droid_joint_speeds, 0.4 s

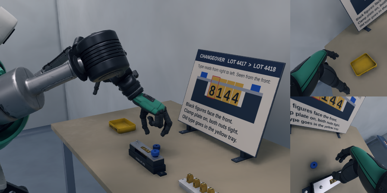R joints 126 31 -121 105 74 -83 116, 540 -135 99, 2 2 -100, 74 -67 0, 38, tips 15 21 125, 24 73 126, 7 73 126, -10 40 66, -21 39 60. L joints 56 50 -27 113 49 -95 35, 541 251 158, 0 0 -100, -100 0 0, 96, tips 15 12 123, 23 -106 124, 6 -106 125, -10 -40 66, -21 -39 60. Torso joints 231. Base. Camera 11 -1055 511, 46 85 -27, 87 -48 -4

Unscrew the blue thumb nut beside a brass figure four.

[-0.07, -0.08, -0.08, -0.38, 0.77, -0.67, 1.35, 0.61, 0.000, 0.000, 0.000, 0.000, 0.000, 0.000, 0.000, 0.000, 0.000, 0.000, 0.000, 0.000, 0.000, 0.000, 0.000, 0.00, 0.00, 0.00, 0.00, 0.00, 0.00, 0.00, 0.00, 0.000, 0.000, 0.000, 0.000, 0.000, 0.000, 0.000, 0.000, 0.000, 0.000, 0.000, 0.000, 0.000, 0.000, 0.000, 0.001, 0.000, 0.000, 0.000]
